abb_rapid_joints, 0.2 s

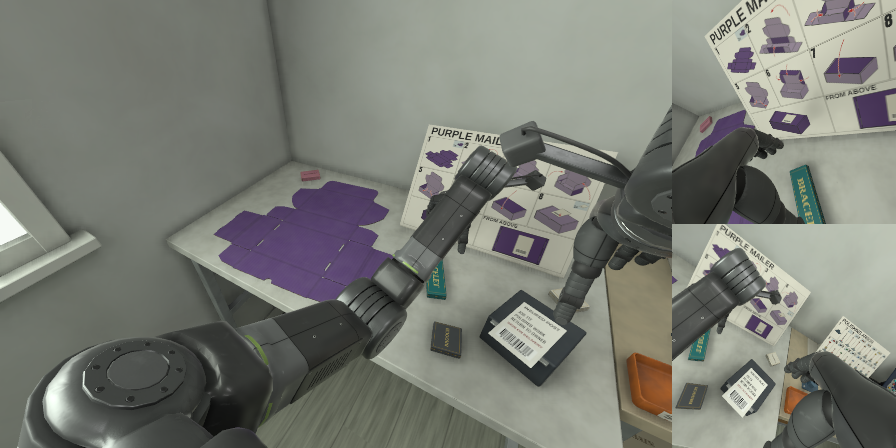R joints 113 15 -81 106 -106 99 -91, 436 27 292, 0 0 -100, 100 0 0, 96, tips 15 -12 123, 21 106 124, 4 106 125, -13 107 122, -28 104 102. L joints 59 2 -9 72 -17 -103 42, 640 244 118, -5 -5 -100, -72 -69 7, 96, tips 15 12 123, 21 -106 124, 4 -106 125, -13 -107 122, -28 -104 102. Torso joints 257. Base. Head 44 35. Camera 93 62 559, 55 57 -61, 69 -72 -5
T_ROB_R: MoveAbsJ [112.9,14.8,-80.9,106.5,-105.9,98.8,-91.0], vmax, fine, tool0;
T_ROB_R: g_MoveTo 96.0;
T_ROB_R: Set_thumb [14.9,-12.0,123.1];
T_ROB_R: Set_index [21.1,105.6,124.2];
T_ROB_R: Set_middle [3.9,106.3,125.3];
T_ROB_R: Set_ring [-12.6,106.7,121.6];
T_ROB_R: Set_little [-28.2,104.3,102.2];
T_ROB_L: MoveAbsJ [58.7,1.8,-8.6,72.1,-16.6,-103.1,41.7], vmax, fine, tool0;
T_ROB_L: g_MoveTo 96.0;
T_ROB_L: Set_thumb [15.0,12.0,123.1];
T_ROB_L: Set_index [21.1,-105.7,124.2];
T_ROB_L: Set_middle [4.0,-106.2,125.3];
T_ROB_L: Set_ring [-12.5,-106.9,121.5];
T_ROB_L: Set_little [-28.1,-104.4,102.2];
Set_torso [256.7];
Set_base [0.0,0.0,0.0];
Set_head [44.1,34.7];

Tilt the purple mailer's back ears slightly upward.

T_ROB_R: MoveAbsJ [112.9,14.4,-81.1,106.0,-106.0,98.8,-91.1], vmax, fine, tool0;
T_ROB_L: MoveAbsJ [58.8,1.9,-8.4,71.8,-16.5,-102.9,41.6], vmax, fine, tool0;
Set_base [2.2,9.6,0.9];
